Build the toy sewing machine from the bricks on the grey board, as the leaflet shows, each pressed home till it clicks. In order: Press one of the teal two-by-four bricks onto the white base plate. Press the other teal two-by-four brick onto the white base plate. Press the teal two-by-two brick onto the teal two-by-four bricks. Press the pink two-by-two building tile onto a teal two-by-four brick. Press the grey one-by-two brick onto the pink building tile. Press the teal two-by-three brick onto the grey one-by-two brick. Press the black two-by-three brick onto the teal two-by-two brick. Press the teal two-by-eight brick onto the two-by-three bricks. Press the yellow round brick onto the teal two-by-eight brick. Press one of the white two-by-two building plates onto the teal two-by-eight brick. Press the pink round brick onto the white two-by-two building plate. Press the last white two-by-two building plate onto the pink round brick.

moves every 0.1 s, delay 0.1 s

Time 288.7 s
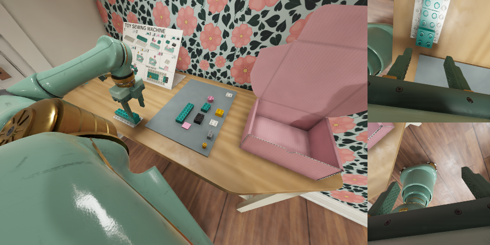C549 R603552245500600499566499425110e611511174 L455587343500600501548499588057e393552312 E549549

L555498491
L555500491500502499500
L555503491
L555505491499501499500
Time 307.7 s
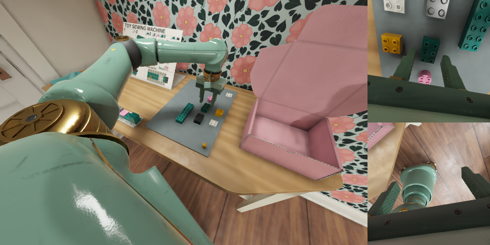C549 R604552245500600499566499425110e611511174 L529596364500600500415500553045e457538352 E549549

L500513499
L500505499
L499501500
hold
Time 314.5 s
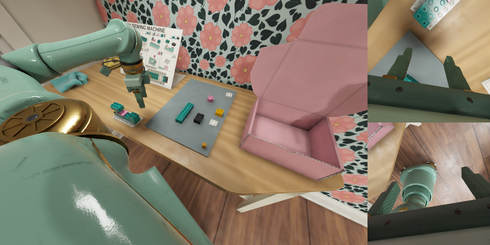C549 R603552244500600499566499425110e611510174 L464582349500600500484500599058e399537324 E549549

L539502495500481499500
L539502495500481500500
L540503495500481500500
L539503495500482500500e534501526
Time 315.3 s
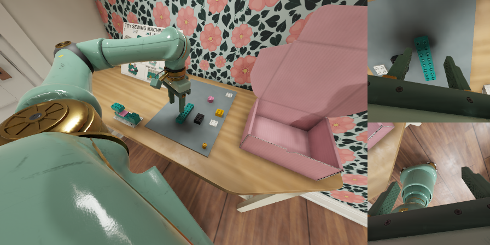C549 R603552245500600499566499425110e611511174 L499585346500600500434500575058e429538346 E549549

L538507495501482499500
L533509495501484499500
L526511496500486499500
L517512498500489500500
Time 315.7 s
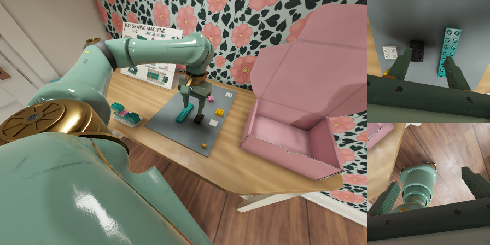C549 R603552245500600499566499425110e611511174 L513588344500600500419499558058e441538350 E549549

L509511499500492500500
L504506499500496499500
hold
hold
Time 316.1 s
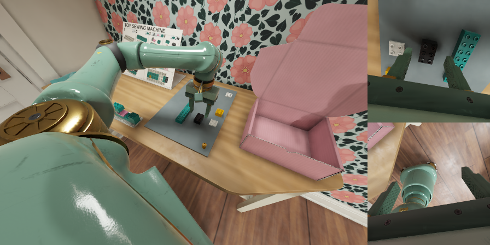C549 R603552245500600499566499425110e611511174 L518592343500600500412500547058e446539351 E549549

L499509500501500499488
L500519500
L499522500
L500520500
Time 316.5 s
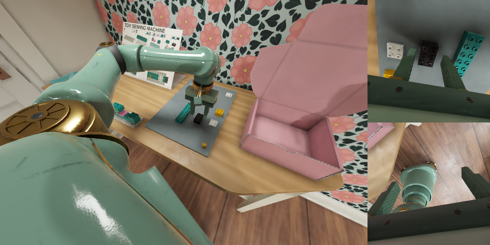C549 R603552245500600499566499425110e611511174 L518596343500600501412500547046e446541351 E549549

L499513500
L499506499
L500501499
hold
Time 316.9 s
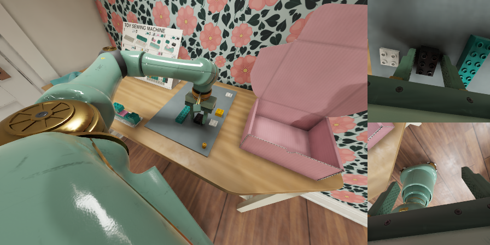C549 R603552245500600499566499425110e611511174 L518602343500600501412500547046e446544351 E549549

L500499500500500500474
hold
hold
hold
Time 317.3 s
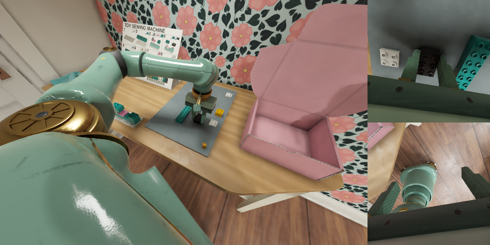C549 R603552245500600499566499425110e611511174 L518602343500600501412500548030e446544351 E549549

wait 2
L499489500500502500500
L498478500500504500500
L493471500500510500500
L487470500500516500500
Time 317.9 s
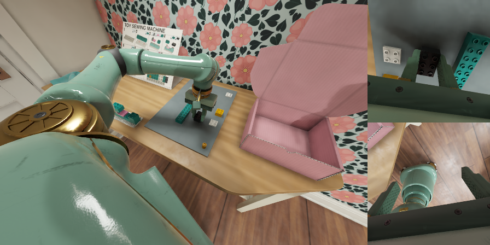C549 R603552245500600499566499425110e611511174 L518598343501600501413500550030e445542351 E549549

L480474500500519500500
L474480499500519500500
L469485500500519501500
L467488500500520501500
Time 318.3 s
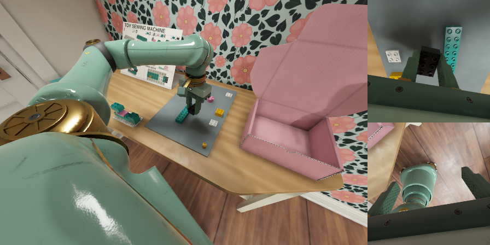C549 R603552245500600499566499425110e611511174 L510587343502600501429500570030e437538349 E549549

L466491500500520501500
L466493500500519501500
L465495500500519501500
L465497499500519501500
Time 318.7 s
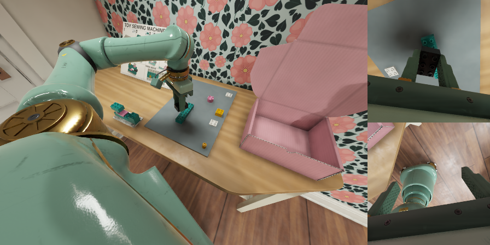C549 R603552245500600499566499425110e611511174 L494582343501600501455500589030e420538341 E549549

L465497500500519501500
L465497500500520501500
L465497500500520501500
L466497500499519500500
